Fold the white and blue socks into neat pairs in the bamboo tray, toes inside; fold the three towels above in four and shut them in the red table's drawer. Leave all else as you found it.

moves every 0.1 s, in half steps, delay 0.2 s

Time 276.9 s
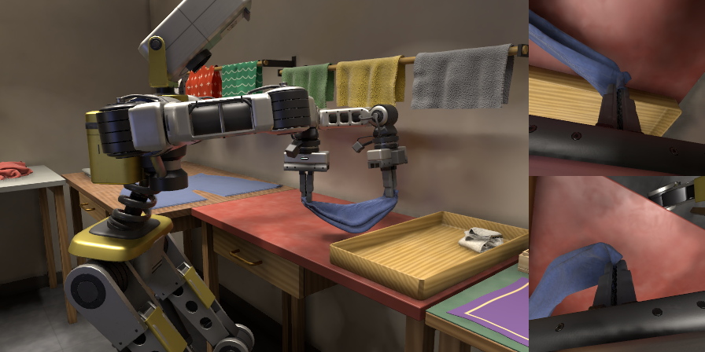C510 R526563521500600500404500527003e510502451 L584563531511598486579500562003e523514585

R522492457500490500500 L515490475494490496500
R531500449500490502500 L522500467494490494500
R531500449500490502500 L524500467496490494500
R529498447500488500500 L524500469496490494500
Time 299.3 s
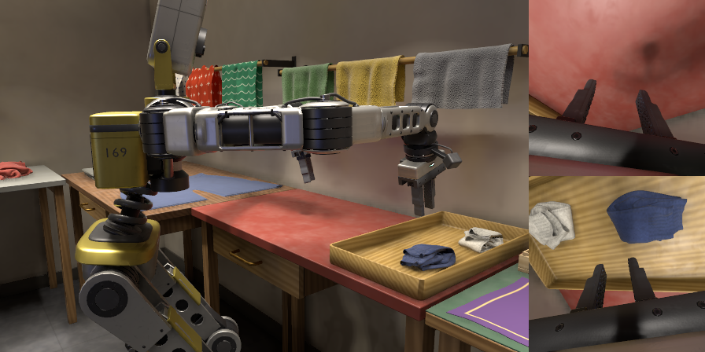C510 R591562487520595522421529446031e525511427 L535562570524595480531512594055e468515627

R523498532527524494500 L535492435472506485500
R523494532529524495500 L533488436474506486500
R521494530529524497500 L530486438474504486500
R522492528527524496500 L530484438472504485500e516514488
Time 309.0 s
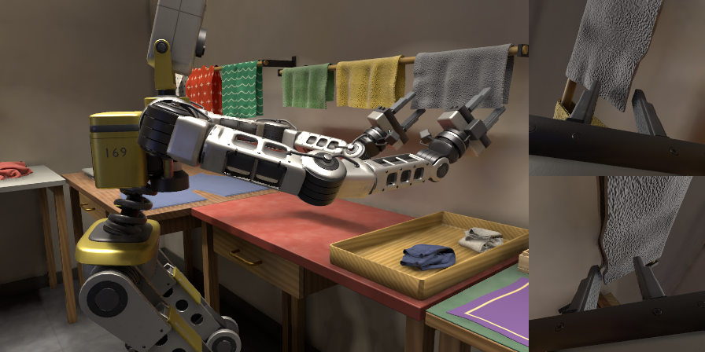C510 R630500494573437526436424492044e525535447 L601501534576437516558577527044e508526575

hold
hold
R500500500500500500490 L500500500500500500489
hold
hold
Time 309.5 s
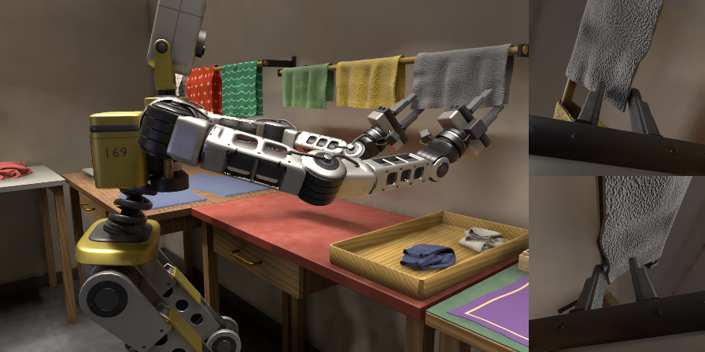C510 R630500494573437526436424492022e525535447 L601501534576437516558577527022e508526575

hold
R500500500500500500488 L500500500500500500490
hold
L500500500500500500497
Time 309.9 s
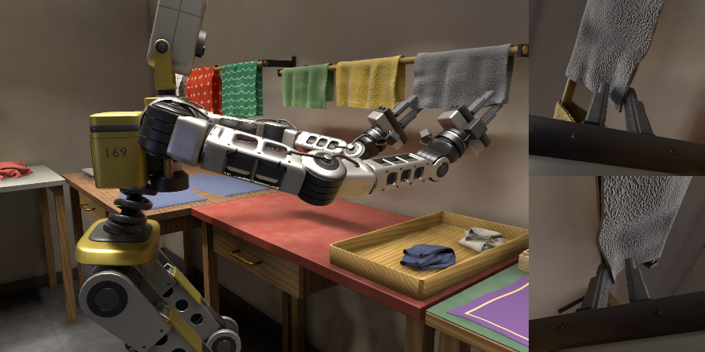C510 R630500494573437526436424492023e525535447 L601501534576437516558577527022e508526575

hold
R500500500500500500489 L500500500500500500495
hold
hold
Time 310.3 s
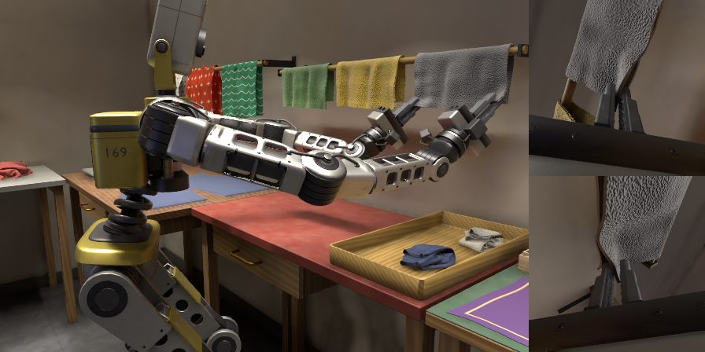C510 R630500494573437526436424492003e525535447 L601501534576437516558577527003e508526575

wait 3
R486502490498500512500 L484498489496502510500
R469498479498500522500 L469494481491504519500
R462494473496500522500 L463492476491504521500
R467494476497500520500e471548469 L469494481493504519500e497490518
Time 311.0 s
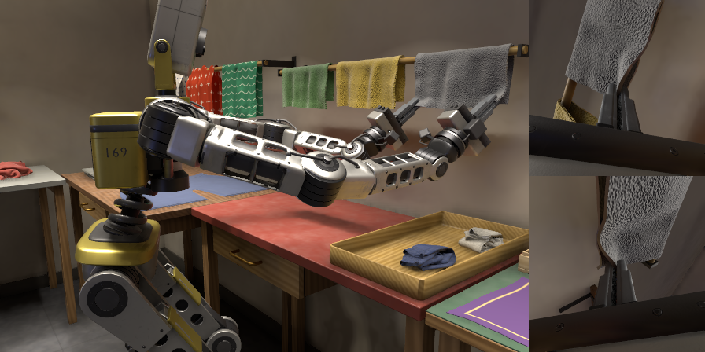C510 R629500494575439526439421493003e524537444 L600501534578439516556578526003e507526576

R469494479497500518500e477534470 L473496481493506517500
R469492481497500516500e484512459 L473494481493506517500
R470494483497498516500e491488446 L473496481493504517500
R470496483497500520500e495464430 L471494481493504519500
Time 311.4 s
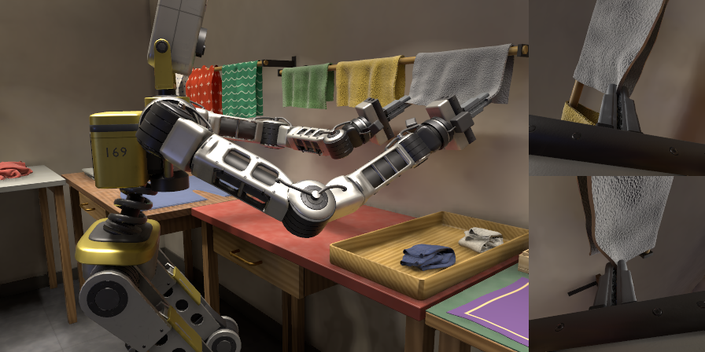C510 R620498488584453527453412494003e518547433 L592500528587453516544588518003e506525581

R465496478496500524500 L465494478491504521500
R461500475495500528500 L459494477490504523500
R459500477497498530500 L457496477490506527500
R457500479497496532500 L457498479491508531500
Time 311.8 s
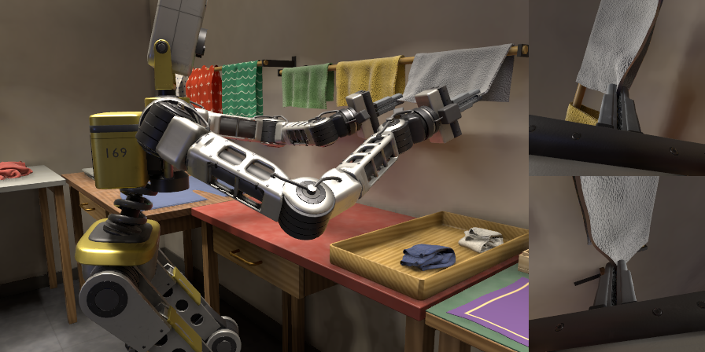C510 R613497483590466528466406496003e516538417 L585498524593467516531594512003e507524582

R455500480495496534500 L455498480491510531500
R455502478495496534500 L453496478491510529500
R455502480495498532500 L453496478493508529500e506480491
R453500480495498532500 L453498478493508531500
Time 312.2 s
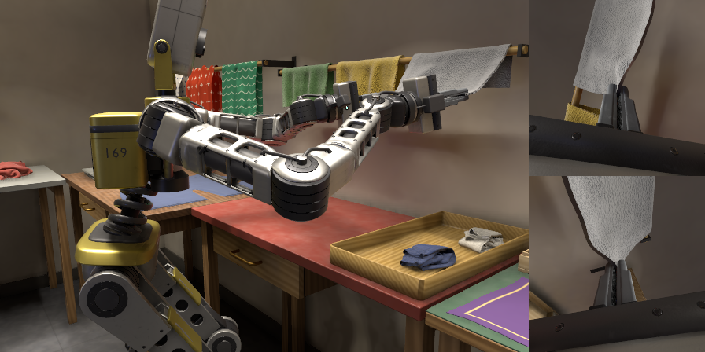C510 R605497479594485531485401498003e513529407 L576498520598486512513599505003e507523582

R453500480497496532500 L453498478493510531500
R453500478497496532500 L453498480491510531500
R451500478495498532500 L451498478491508529500
R458500483495498528500 L459498481494506523500
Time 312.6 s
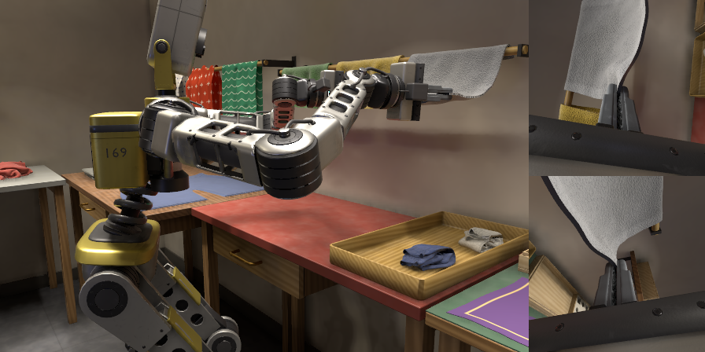C510 R594497475594508533508400502003e508519399 L566497515599509505491600499003e508520579

R479500493 L479500491498504514500
hold
hold
hold
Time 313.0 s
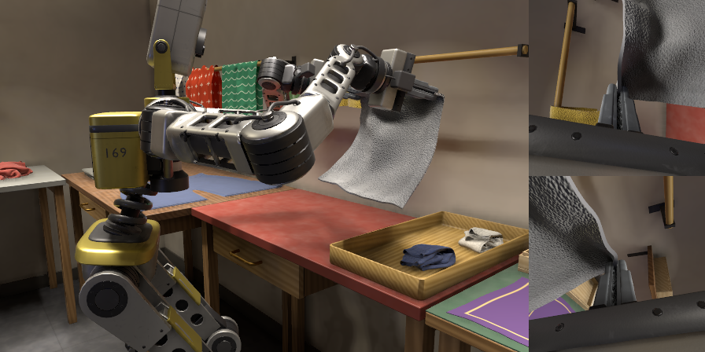C510 R586497471591525534525403505003e505514396 L558497512597526499474597496003e509518575

hold
hold
hold
hold
